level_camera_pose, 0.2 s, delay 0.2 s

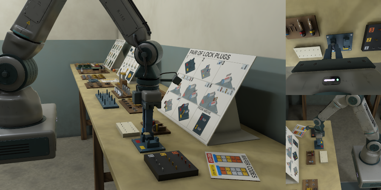R 15 280 820, -1 100 3, 27 3 -96, 11. Camera 331, 0 22 98, 100 0 0
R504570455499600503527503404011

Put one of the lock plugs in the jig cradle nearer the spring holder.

R504572455499600503527503404000
